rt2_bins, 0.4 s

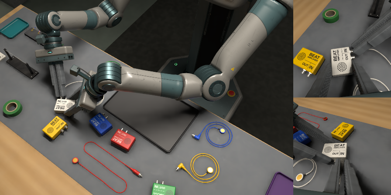R 697 -272 26, 55 52 -65, 48 -83 -26, 10. L 715 -207 22, 32 -56 -77, -86 -51 1, 49. Camera 954 306 863, -43 -31 -85, -58 82 -1

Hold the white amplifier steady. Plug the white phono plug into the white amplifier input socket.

0 127 127 129 128 128 127 206 128 128 128 128 128 128 177
